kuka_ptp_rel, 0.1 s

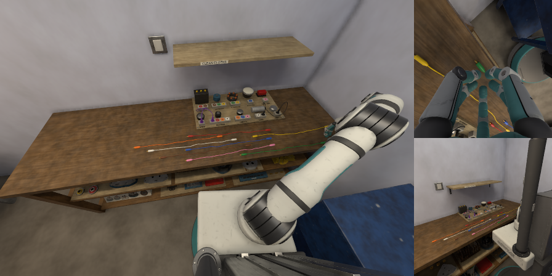R joints 54 51 62 1 69 -152, 463 -551 76, 0 3 -100, -13 99 3, 23, tips 0 -19 147, 19 -6 147, 12 16 146, -11 16 147, -18 -6 147. Torso joints 587. Base. Camera 15 181 724, 58 -2 -81, -3 -100 0

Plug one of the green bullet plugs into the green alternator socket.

GRIP(23.3)
